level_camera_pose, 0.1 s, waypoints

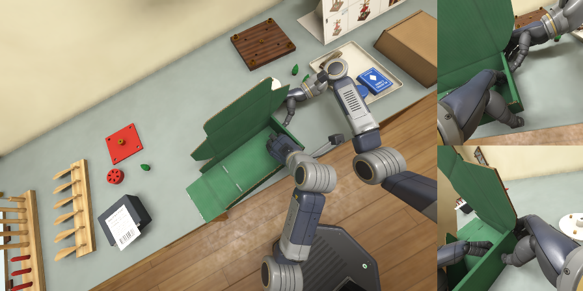R 79 637 318, -41 51 -76, -88 0 48, 51, tips 11 13 124, 21 80 126, 4 78 126, -12 74 122, -27 76 109. L 126 661 228, 26 94 20, 63 -1 -77, 96, tips 15 9 123, 22 -101 125, 4 -106 125, -13 -105 122, -28 -104 102. Base. Camera 1484, -17 92 35, 98 18 0
R520659329459551424412500548051t500500500i500500500m500500500r500500500l500500500 L532665307526594520563499423096t500500500i500500500m500500500r500500500l500500500 B500500500

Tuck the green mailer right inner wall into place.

R519659329457550424413500549049t504501501i500497500m500501500 L532665307527594519562498422093t502500501i501509502r500499500l500501501
